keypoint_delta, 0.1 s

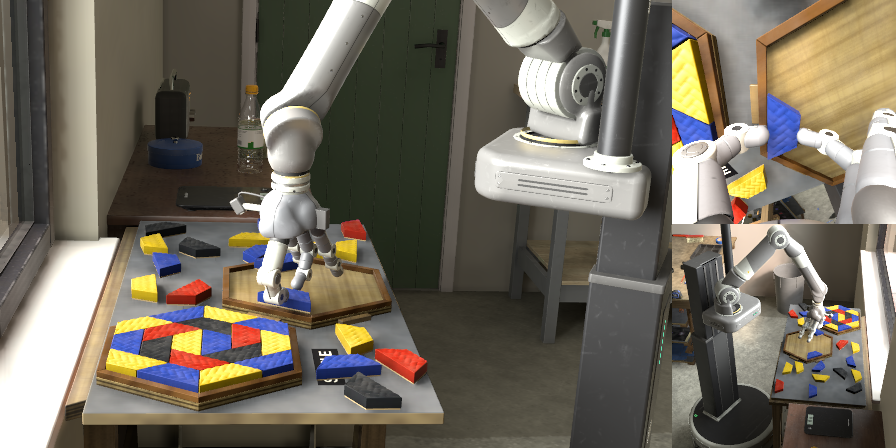R -47 578 1583, 2 100 5, 41 -5 91, 33, tips 0 -30 158, 30 117 164, 0 26 160, -30 117 164. Base. Camera 1465, 1 28 96, 100 -5 0

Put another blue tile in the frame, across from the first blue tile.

R500508499502500504498501496t500501499i500501500m500499500r500501500
